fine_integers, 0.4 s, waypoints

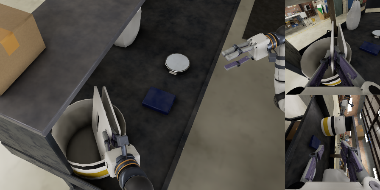R 395 -385 241, 68 69 -24, 28 6 96, 50. L 655 68 237, 70 -58 -41, -69 -70 -19, 6. Camera 419 351 962, 23 -52 -82, -91 -41 1
39473,-38480,24123,9967,19819,16460,5036,65478,6785,23708,22038,-10650,15326,574

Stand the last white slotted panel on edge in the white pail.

39473,-38437,24142,9958,19712,16439,5037,65494,6788,22252,21870,-9388,14496,0
